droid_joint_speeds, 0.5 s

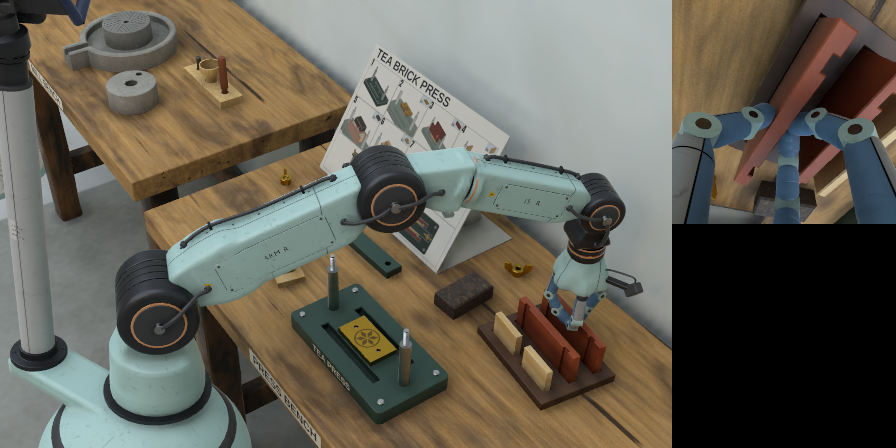R joints 45 56 47 7 70 165, 460 -476 873, -1 0 -100, -85 53 1, 8, tips 0 -16 145, 5 8 142, -5 8 142. Torso joints 227. Base. Camera -746 -792 2060, 64 43 -63, 55 -84 -1

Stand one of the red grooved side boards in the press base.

[0.01, -0.04, -0.03, 0.00, 0.06, 0.00, 0.91, 0.000, 0.001, -0.002, 0.000, 0.000, 0.000, 0.000, 0.000, 0.000, 0.000, 0.000, 0.000, 0.000]
